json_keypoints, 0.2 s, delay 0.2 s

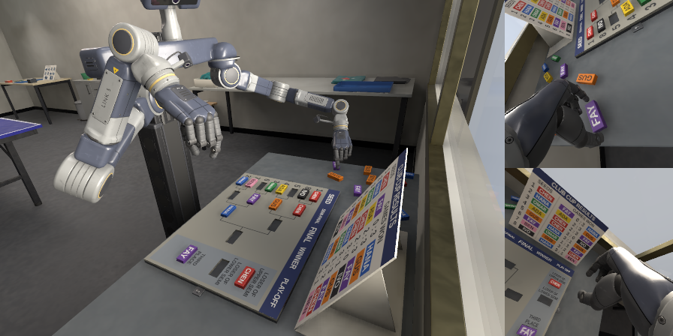R 400 -350 335, 0 0 -100, 100 -1 0, 17, tips 15 24 124, 15 69 125, 7 43 74, -10 40 66, -22 39 60. L 514 361 11, 0 1 -100, -34 94 1, 45, tips 15 -6 124, 15 -87 125, 6 -43 74, -10 -40 66, -22 -39 59. Base. Camera 756 -748 546, -47 77 -44, 87 49 -7
{"right": {"points": [400.3, -350.4, 454.8, 381.4, -349.9, 334.8, 418.7, -350.1, 334.8], "thumb": [15.2, 24.0, 124.5], "index": [15.1, 69.3, 124.9], "middle": [6.7, 43.4, 73.9], "ring": [-9.9, 40.2, 65.8], "little": [-21.5, 39.3, 59.5]}, "left": {"points": [513.6, 360.9, 131.4, 502.5, 392.0, 11.5, 524.5, 331.0, 11.2], "thumb": [14.9, -5.5, 124.2], "index": [15.0, -87.3, 125.3], "middle": [6.4, -43.4, 74.3], "ring": [-9.8, -40.3, 66.0], "little": [-21.6, -39.4, 59.3]}, "base": [0.0, 0.0, 0.000]}

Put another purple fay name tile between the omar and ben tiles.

{"right": {"points": [400.2, -350.4, 454.7, 381.3, -349.9, 334.8, 418.6, -350.1, 334.7], "thumb": [15.4, 24.6, 124.0], "index": [15.7, 68.5, 124.9], "middle": [6.6, 43.5, 74.1], "ring": [-9.9, 40.4, 65.8], "little": [-21.4, 39.5, 59.2]}, "left": {"points": [513.6, 360.5, 124.6, 506.3, 381.1, 4.7, 520.9, 340.9, 4.6], "thumb": [14.9, -14.2, 124.2], "index": [15.0, -79.5, 125.3], "middle": [6.6, -43.4, 74.1], "ring": [-9.8, -40.4, 65.6], "little": [-21.4, -39.4, 59.3]}, "base": [0.0, -0.1, 0.000]}
